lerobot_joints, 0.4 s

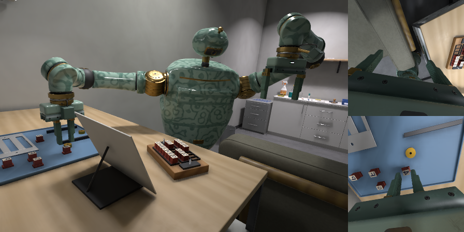R joints 77 91 -53 97 -129 120 106, 437 -550 53, -1 1 -100, -64 77 1, 25. L joints 143 32 -97 94 164 -124 106, 512 142 231, 0 0 -100, 0 -100 0, 110. Torso joints 164. Base. Camera 1079 -331 301, -95 20 -24, 19 98 6
{"right_j1.pos": 77.4, "right_j2.pos": 91.3, "right_j3.pos": -52.9, "right_j4.pos": 97.4, "right_j5.pos": -129.0, "right_j6.pos": 120.2, "right_j7.pos": 105.7, "right_grip.pos": 22, "left_j1.pos": 142.7, "left_j2.pos": 31.6, "left_j3.pos": -97.4, "left_j4.pos": 93.5, "left_j5.pos": 163.6, "left_j6.pos": -123.6, "left_j7.pos": 105.5, "left_grip.pos": 100, "t1.pos": 163.5, "forward.pos": 0.0, "left.pos": 0.0, "turn_left.pos": 0.0}

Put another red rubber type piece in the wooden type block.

{"right_j1.pos": 75.6, "right_j2.pos": 91.4, "right_j3.pos": -54.7, "right_j4.pos": 97.7, "right_j5.pos": -126.3, "right_j6.pos": 114.8, "right_j7.pos": 108.0, "right_grip.pos": 22, "left_j1.pos": 142.7, "left_j2.pos": 31.6, "left_j3.pos": -97.4, "left_j4.pos": 93.5, "left_j5.pos": 163.6, "left_j6.pos": -123.6, "left_j7.pos": 105.5, "left_grip.pos": 100, "t1.pos": 163.5, "forward.pos": 0.0, "left.pos": -0.1, "turn_left.pos": 0.0}
